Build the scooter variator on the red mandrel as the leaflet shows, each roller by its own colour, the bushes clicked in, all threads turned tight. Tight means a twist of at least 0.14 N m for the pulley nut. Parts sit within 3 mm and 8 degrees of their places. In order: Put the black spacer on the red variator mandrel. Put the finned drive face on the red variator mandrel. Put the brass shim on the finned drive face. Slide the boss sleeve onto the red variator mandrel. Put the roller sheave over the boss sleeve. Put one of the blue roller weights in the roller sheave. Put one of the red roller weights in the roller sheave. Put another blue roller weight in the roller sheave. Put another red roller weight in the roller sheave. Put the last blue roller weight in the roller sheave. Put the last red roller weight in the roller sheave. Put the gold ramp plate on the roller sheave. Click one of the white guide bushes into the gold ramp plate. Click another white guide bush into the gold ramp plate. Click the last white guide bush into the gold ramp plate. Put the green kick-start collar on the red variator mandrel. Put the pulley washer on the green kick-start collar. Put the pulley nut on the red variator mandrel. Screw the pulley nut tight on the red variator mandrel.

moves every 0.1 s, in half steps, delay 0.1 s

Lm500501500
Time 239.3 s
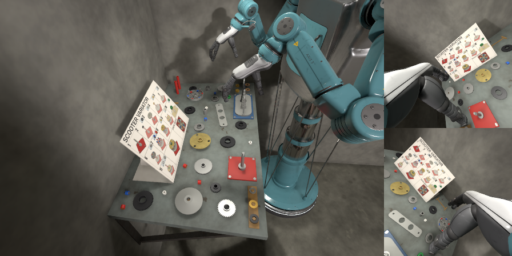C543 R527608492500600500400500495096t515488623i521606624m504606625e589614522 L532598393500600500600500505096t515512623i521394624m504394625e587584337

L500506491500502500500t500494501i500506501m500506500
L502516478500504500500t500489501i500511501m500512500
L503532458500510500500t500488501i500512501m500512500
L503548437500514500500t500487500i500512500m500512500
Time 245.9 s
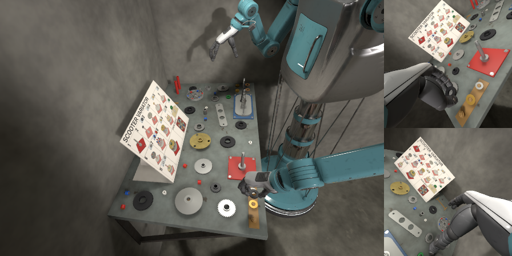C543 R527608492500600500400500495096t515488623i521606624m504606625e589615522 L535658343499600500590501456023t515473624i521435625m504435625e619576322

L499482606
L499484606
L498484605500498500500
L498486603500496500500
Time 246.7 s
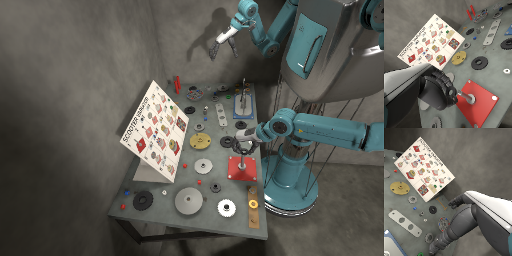C543 R527608492500600500400500495096t515488623i521606624m504606625e589615522 L534655382498600501591502458023t515473624i522435625m504434625e616593332

L502518504
hold
L500500500500498500500
hold
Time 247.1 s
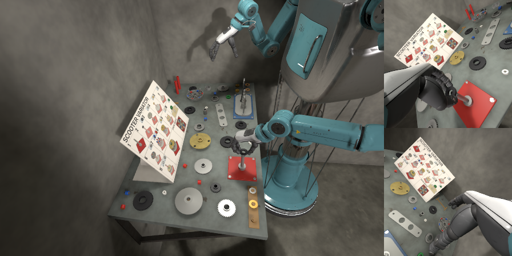C543 R527608492500600500400500495096t515488623i521606624m504606625e589615522 L534658382498600501591502459023t515473624i521434625m504435625e616594333

L500500500
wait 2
L499504498504500498500
L497508499506500499500
L497516499
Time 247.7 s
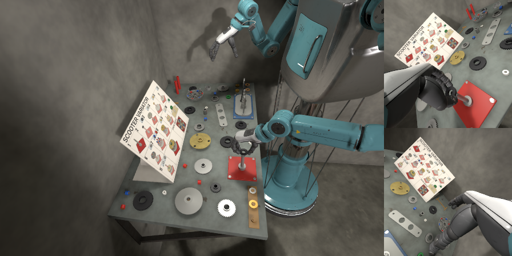C543 R527608492500600500400500495096t515488623i521606624m504606625e589615522 L534658382499600502591502459023t515473624i521434625m504435625e616594333

L500522500
L501524502
L501522502
hold
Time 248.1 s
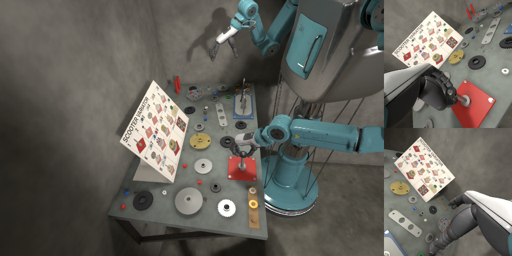C543 R527608492500600500400500495096t515488623i521606624m504606625e589615522 L534663382499600503591502459023t515473624i521434625m504435625e616596335

L500504500
hold
hold
L500512500
L500528500
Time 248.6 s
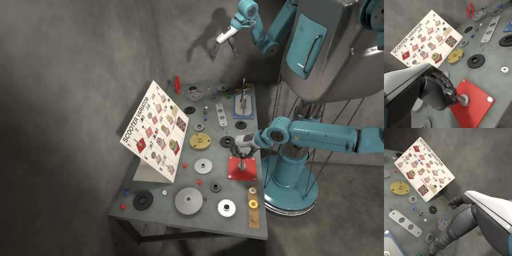C543 R527608492500600500400500495096t515488623i521606624m504606625e589615522 L534664382499600503591503459023t515473624i521434625m504435625e616596335

L500540500
L500546500
L500548500
L500548500
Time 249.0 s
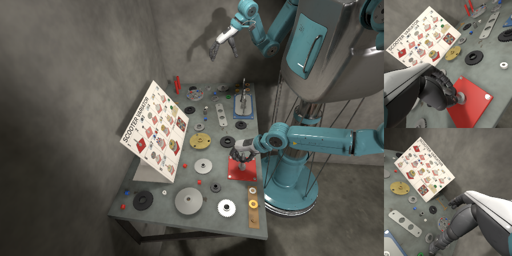C543 R527608492500600500400500495096t515488623i521606624m504606625e589615522 L534673382499600504591502459023t515473624i521434625m504435625e616600339

L500540500
L499530498
L500516500
hold
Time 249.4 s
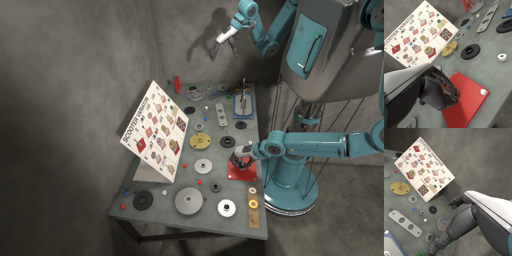C543 R527608492500600500400500495096t515488623i521606624m504606625e589615522 L534680382499600503591502459023t515473624i521434625m504435625e615602341

hold
L500502500t501485496i500510497m501505498
Lt500495499i500504499m500502499
Lt500501500i500499500m500499500
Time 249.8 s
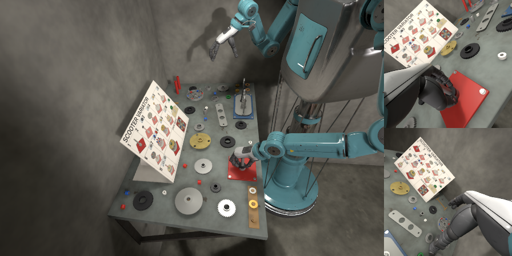C543 R527608492500600500400500495096t515488623i521606624m504606625e589615522 L534681382499600503591502459024t515474624i521434625m504434625e614602341

Lt500501500i499498500m500499500
L499498498t500501500i500498500m500498500
L500494500t500502500i500498500m500497500
L500480500t500505500i500494500m500494500
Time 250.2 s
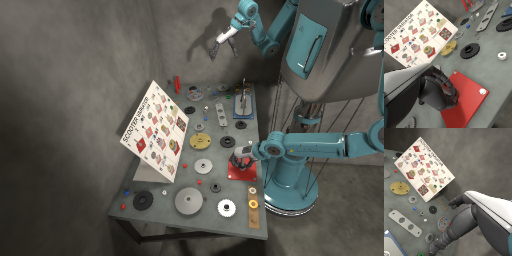C543 R527609492500600500400500495096t515488623i521606624m504606625e589615522 L534680382499600503591502459029t515476624i521432625m504432625e615602341

L500462500t500508500i500491500m500491500
L500438500
L500418500
L500408500
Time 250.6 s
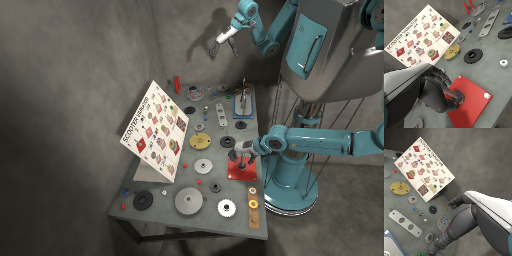C543 R527608492500600500400500495096t515488623i521606624m504606625e589615522 L534668382499600503591503459045t515483624i521423625m504423625e616598336

L500410500
L500430500
L500454500
L500478500
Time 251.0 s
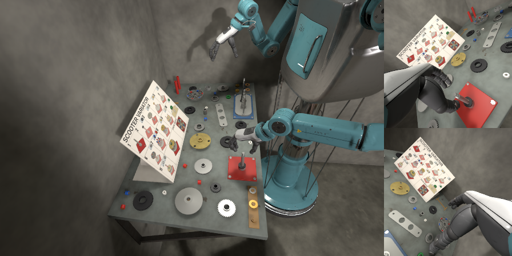C543 R527608492500600500400500495096t515488623i521606624m504606625e589615522 L534653382499600503591502459046t515484624i521423625m504423625e616592331

hold
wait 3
R501500502 B500501500
R501500506 B500503500
R502500508 B501504501
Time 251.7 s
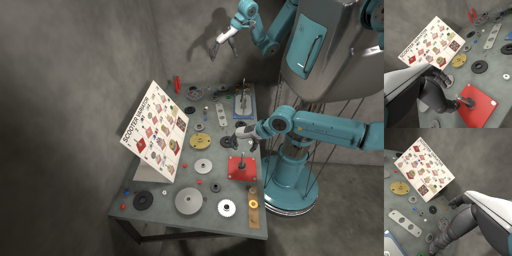C543 R528608492500600500400500495096t515488623i521606624m504606625e589615522 L534652382499600503591502459046t515484624i521423625m504423625e616591331

R501500511 B501505501
R501500515 B501506501
R502500517 B502507501
R505500518 B502508501
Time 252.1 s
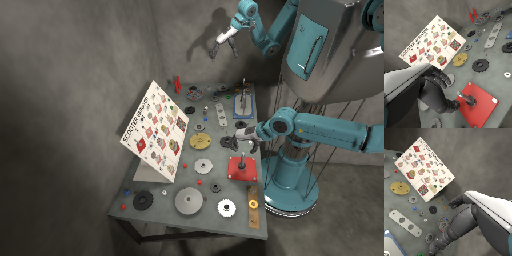C543 R527609492500600500400500494096t515488623i521606624m504606625e590615521 L534652379499600503591502459046t515484624i521423625m504423625e616591328

R504500520500502500500 B502509501
R503500523 B502511501
R505500527 B502512502
R505500527 B502512502
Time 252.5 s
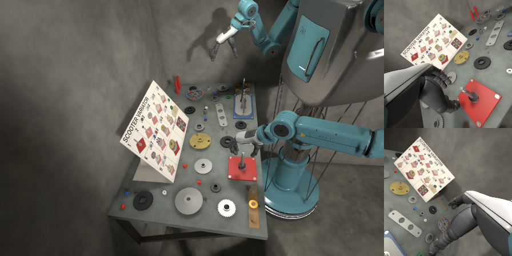C543 R527609492500600500400500495096t515488623i521606624m504606625e591615519 L534652375499600503591502460046t515484624i521423625m504423625e616591323

R506500529 B503513502
R505500531 B503514502
R506500533 B503514502
R506500533500502500500 B503515502
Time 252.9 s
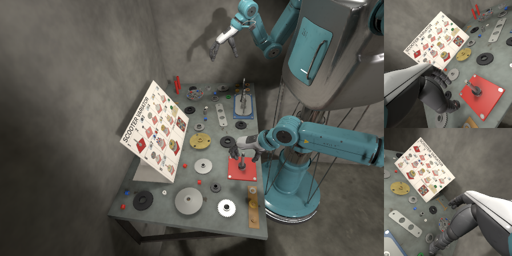C543 R527609492500600500400500494096t515488623i521606624m504606625e592615517 L533652368499600503592502460046t515484624i521423625m504423625e616591317

R507500535 B503516502
R505500536 B503516502
R505500536 B503516502
R506500537500502500500 B503516502
